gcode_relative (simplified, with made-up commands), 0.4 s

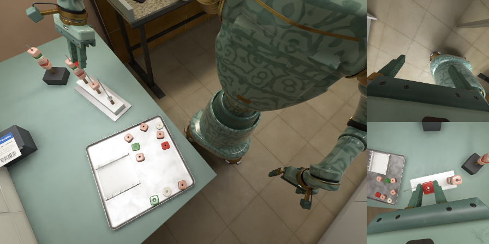R 440 -512 973, 43 -3 -90, -8 -100 0, 27. L 305 323 674, 0 0 -100, 0 -100 0, 110. Base. Camera 606 -28 1413, -37 -19 -91, -54 84 5

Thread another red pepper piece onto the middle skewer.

T1 G91 G1 X2.0 Y-4.1 Z-32.0 A0.0 B0.0 C0.0 S21.6
